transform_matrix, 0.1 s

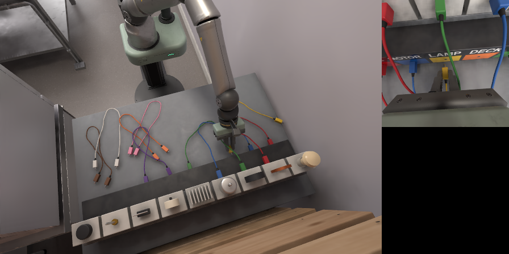R 713 219 40, 54 0 -84, 0 -100 0, 13. Camera 873 6 804, -35 10 -93, 29 96 0
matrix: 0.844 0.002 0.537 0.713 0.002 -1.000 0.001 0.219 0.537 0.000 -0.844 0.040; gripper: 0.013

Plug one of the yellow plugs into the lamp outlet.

matrix: 0.844 0.003 0.536 0.713 0.002 -1.000 0.001 0.215 0.536 0.000 -0.844 0.040; gripper: 0.000
